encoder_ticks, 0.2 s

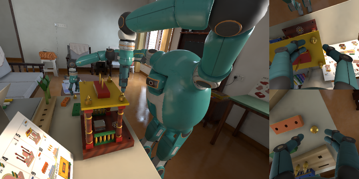R joints 84 57 -95 39 -68 70 -64, 585 -466 66, 0 0 -100, -50 -87 0, 57, tips 0 -38 145, 12 36 146, -12 37 147. L joints 132 64 -95 114 -58 81 144, 375 117 347, 0 0 -100, 30 95 0, 46, tips 0 32 146, 12 -31 146, -12 -31 147. Torso joints 470. Base. Camera 541 579 539, -40 -83 -38, -92 38 12
3005,2695,968,2493,1275,2849,1323,57,0,-38,145,12,36,146,-12,37,147,3551,2776,967,3350,1388,2973,3690,46,0,32,146,12,-31,146,-12,-31,147,470,0,0,2048

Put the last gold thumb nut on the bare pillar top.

3005,2695,968,2493,1275,2849,1323,57,0,-38,145,12,36,146,-12,38,147,3547,2774,965,3354,1384,2967,3699,46,0,32,146,12,-32,146,-12,-30,147,470,0,0,2048
